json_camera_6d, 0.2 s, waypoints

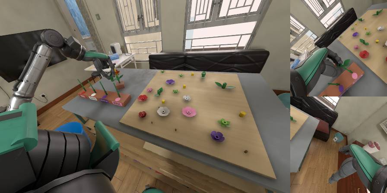R 503 24 -36, 16 76 62, 69 -54 48, 96, tips 15 -12 123, 21 106 124, 4 106 125, -13 107 122, -28 104 102. L -171 -102 473, 26 74 62, -60 63 -49, 7, tips 15 -35 125, 23 -58 126, 6 -57 125, -10 -42 61, -22 -40 55. Base. Head 45 30. Camera 1213, -16 -76 -62
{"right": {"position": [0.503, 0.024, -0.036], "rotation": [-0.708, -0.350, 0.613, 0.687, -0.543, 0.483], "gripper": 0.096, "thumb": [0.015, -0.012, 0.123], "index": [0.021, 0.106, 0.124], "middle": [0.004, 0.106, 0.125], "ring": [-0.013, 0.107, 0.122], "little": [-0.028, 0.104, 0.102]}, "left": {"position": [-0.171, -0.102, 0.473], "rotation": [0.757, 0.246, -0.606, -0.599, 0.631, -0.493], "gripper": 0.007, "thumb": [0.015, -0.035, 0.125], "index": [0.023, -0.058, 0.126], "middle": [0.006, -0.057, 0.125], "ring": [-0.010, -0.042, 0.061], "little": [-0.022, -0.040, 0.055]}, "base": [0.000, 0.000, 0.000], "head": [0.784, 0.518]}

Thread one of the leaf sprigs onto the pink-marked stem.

{"right": {"position": [0.503, 0.023, -0.036], "rotation": [-0.708, -0.350, 0.613, 0.686, -0.543, 0.483], "gripper": 0.096, "thumb": [0.015, -0.012, 0.123], "index": [0.021, 0.106, 0.124], "middle": [0.004, 0.106, 0.125], "ring": [-0.013, 0.107, 0.122], "little": [-0.028, 0.104, 0.102]}, "left": {"position": [-0.170, -0.097, 0.476], "rotation": [0.756, 0.235, -0.611, -0.596, 0.632, -0.496], "gripper": 0.000, "thumb": [0.015, -0.040, 0.123], "index": [0.023, -0.055, 0.125], "middle": [0.006, -0.055, 0.124], "ring": [-0.010, -0.041, 0.061], "little": [-0.021, -0.040, 0.055]}, "base": [0.000, 0.000, 0.000], "head": [0.776, 0.518]}
